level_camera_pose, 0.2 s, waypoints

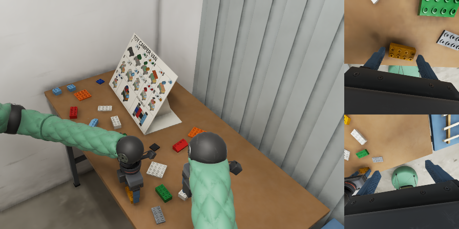R 106 737 498, 0 100 0, 46 0 -89, 110. L -92 959 704, 0 100 0, 42 0 -91, 78. Base. Camera 993, 3 65 76, 100 -5 0
R527684375500600500546500411110 L477740426500600500542500409078 B500500500

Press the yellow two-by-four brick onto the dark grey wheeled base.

R526684375 L477744426500600500542500409078 B500499500
